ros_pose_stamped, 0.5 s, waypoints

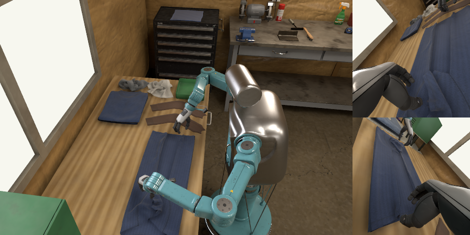R 424 -105 893, 0 0 -100, 74 67 0, 42, tips 15 18 125, 21 75 125, 4 75 125. L 536 355 894, 0 0 -100, -71 70 0, 42, tips 15 -18 124, 21 -75 125, 4 -76 126. Base. Camera 310 1082 1979, 10 -76 -64, -99 -13 1
right_pose: {position: {x: 0.4241, y: -0.1053, z: 0.8929}, orientation: {x: 0.406, y: 0.914, z: -0.002, w: 0.000}}
right_gripper: {position: 0.0419}
right_thumb: {thumb_x: 0.0146, thumb_y: 0.0181, thumb_z: 0.1245}
right_index: {index_x: 0.0212, index_y: 0.0750, index_z: 0.1254}
right_middle: {middle_x: 0.0042, middle_y: 0.0751, middle_z: 0.1254}
left_pose: {position: {x: 0.5360, y: 0.3550, z: 0.8936}, orientation: {x: 0.387, y: -0.922, z: 0.002, w: 0.002}}
left_gripper: {position: 0.0422}
left_thumb: {thumb_x: 0.0149, thumb_y: -0.0183, thumb_z: 0.1243}
left_index: {index_x: 0.0211, index_y: -0.0754, index_z: 0.1252}
left_middle: {middle_x: 0.0042, middle_y: -0.0756, middle_z: 0.1256}
base: {forward: 0.0000, left: 0.0000, turn_left: 0.000}

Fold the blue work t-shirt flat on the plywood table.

right_pose: {position: {x: 0.4041, y: -0.1008, z: 0.8914}, orientation: {x: 0.254, y: 0.967, z: -0.002, w: -0.003}}
right_thumb: {thumb_x: 0.0147, thumb_y: 0.0179, thumb_z: 0.1245}
right_middle: {middle_x: 0.0042, middle_y: 0.0750, middle_z: 0.1254}
left_pose: {position: {x: 0.5627, y: 0.3513, z: 0.8865}, orientation: {x: 0.321, y: -0.947, z: -0.002, w: 0.003}}
left_gripper: {position: 0.0425}
left_thumb: {thumb_x: 0.0147, thumb_y: -0.0185, thumb_z: 0.1243}
left_index: {index_x: 0.0210, index_y: -0.0755, index_z: 0.1252}
left_middle: {middle_x: 0.0043, middle_y: -0.0756, middle_z: 0.1255}
